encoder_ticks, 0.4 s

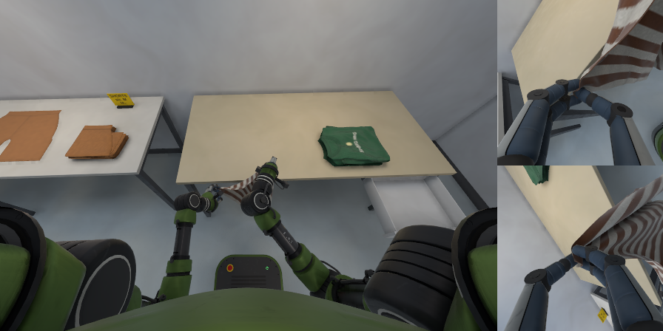R joints -43 -11 126 -77 -71 -106, 493 -88 1095, 72 -17 -68, -57 42 -71, 0, tips 0 -8 143, 12 -2 144, -12 3 146. L joints 3 -19 112 30 -81 15, 471 160 899, 78 -15 -61, -57 -58 -58, 0, tips 0 2 141, 12 -6 145, -12 -2 143. Torso joints 722. Base. Head 0 57. Camera 101 0 1714, 54 0 -84, 0 -100 0
1554,1920,3478,1177,1244,845,0,0,-8,143,12,-2,144,-12,3,146,2081,1832,3322,2393,1129,2221,0,0,2,141,12,-6,145,-12,-2,143,722,0,0,2048,2049,2701

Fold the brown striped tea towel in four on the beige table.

1608,1858,3488,1187,1366,868,0,0,18,127,12,-20,133,-12,-20,133,2064,1831,3393,2308,1084,2225,0,0,-18,128,12,13,134,-12,12,134,722,0,0,2048,2047,2702
